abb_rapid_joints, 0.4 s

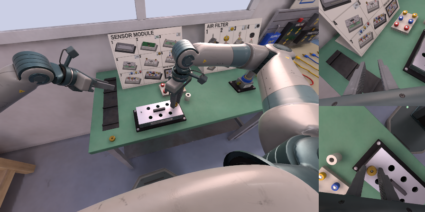R joints 81 47 -79 133 -91 98 -127, 450 -198 917, 0 0 -100, -54 84 0, 32. L joints 69 47 -61 127 -111 72 26, 590 101 988, 42 -51 -75, -77 -64 0, 34. Torso joints 659. Camera 126 -21 1376, 57 -17 -80, -28 -96 0
T_ROB_R: MoveAbsJ [81.3,46.6,-78.7,132.6,-91.4,97.5,-127.2], vmax, fine, tool0;
T_ROB_R: g_MoveTo 31.9;
T_ROB_L: MoveAbsJ [68.9,46.9,-60.8,127.1,-111.2,71.5,25.6], vmax, fine, tool0;
T_ROB_L: g_MoveTo 33.8;
Set_torso [659.1];

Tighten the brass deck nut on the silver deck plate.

T_ROB_R: MoveAbsJ [81.3,46.5,-78.8,132.5,-91.4,97.5,-126.7], vmax, fine, tool0;
T_ROB_R: g_MoveTo 0.0;
